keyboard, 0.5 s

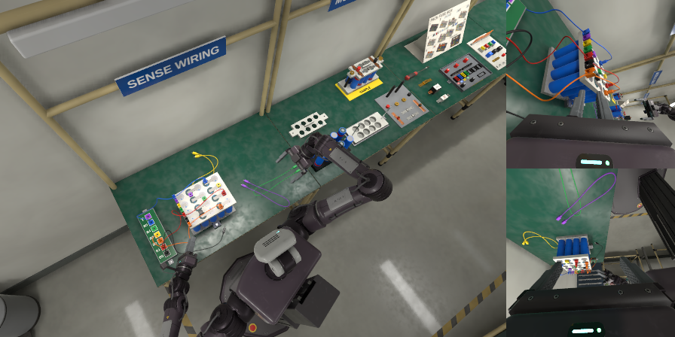R 237 1274 586, -57 74 -35, 53 0 -85, 110. L -184 1393 281, 14 23 96, 48 -87 13, 21. Base. Camera 1560, 6 91 42, 100 -7 0

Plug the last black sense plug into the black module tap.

L> d59 f2 w35 k9 q11 l37
